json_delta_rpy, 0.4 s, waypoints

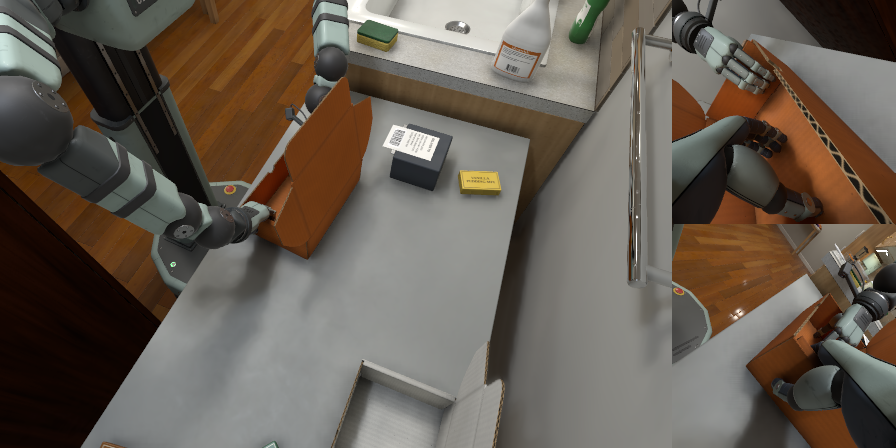R 391 -210 32, 0 2 -100, -2 100 2, 11, tips 15 46 100, 17 70 106, 3 69 104, -10 70 102. L 431 -42 14, 8 0 -100, -7 100 0, 68, tips 12 1 104, 18 -80 105, 3 -77 105, -11 -79 102. Base. Camera 736 -547 773, -23 49 -84, 91 42 0

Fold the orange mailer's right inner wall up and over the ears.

{"right": {"position": {"x": 0.2, "y": 3.3, "z": -6.7}, "rotation": {"roll": -1.1, "pitch": 0.1, "yaw": 0.0}, "grip": 0.00, "thumb": {"thumb_x": 1.7, "thumb_y": 17.5, "thumb_z": -10.8}, "index": {"index_x": -0.1, "index_y": -6.9, "index_z": -0.2}, "middle": {"middle_x": 0.2, "middle_y": -4.8, "middle_z": -0.3}, "ring": {"ring_x": -0.3, "ring_y": 0.7, "ring_z": 0.0}}, "left": {"position": {"x": -2.1, "y": 2.0, "z": -9.7}, "rotation": {"roll": 1.7, "pitch": 0.2, "yaw": 0.0}, "grip": 0.83, "thumb": {"thumb_x": 0.5, "thumb_y": -1.8, "thumb_z": 0.7}, "index": {"index_x": 0.7, "index_y": -0.1, "index_z": 0.1}, "middle": {"middle_x": 0.0, "middle_y": -1.9, "middle_z": 0.5}, "ring": {"ring_x": 0.1, "ring_y": -0.1, "ring_z": -0.1}}}
